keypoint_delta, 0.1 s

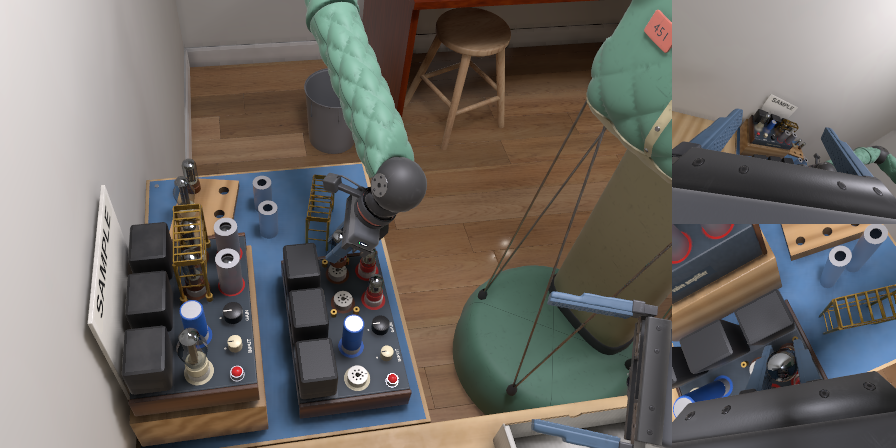R 38 925 682, -45 89 4, 9 0 100, 28. L 232 542 271, -96 12 26, 20 -40 89, 110. Base. Camera 1061, 3 78 62, 100 -4 0

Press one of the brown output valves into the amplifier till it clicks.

R500514500501500511499500490 L500500500500501499500501499 B500500500
